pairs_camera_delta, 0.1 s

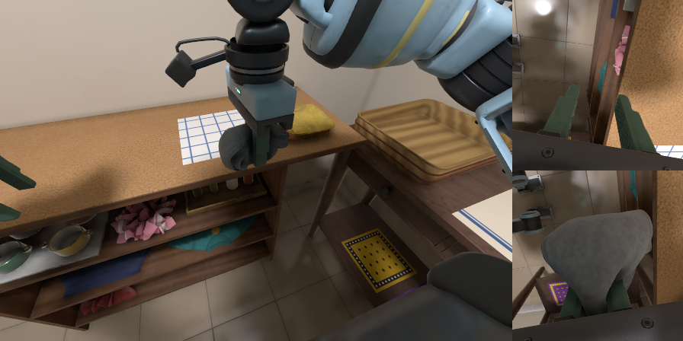R 1 -27 310, 0 71 70, -39 -65 66, 15. L -341 37 265, -3 61 79, -26 -77 58, 41. Base. Head -19 45. Camera 1191, 0 -71 -70

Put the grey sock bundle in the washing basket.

R: position x=+0 y=+0 z=-1 rotation rx=+0.1 ry=+0.1 rz=+0.1 grip=-8 | L: position x=+0 y=+0 z=+0 | base forward=-4 left=-8 turn_left=+0.0 | head pan=+0.2 tilt=+0.0
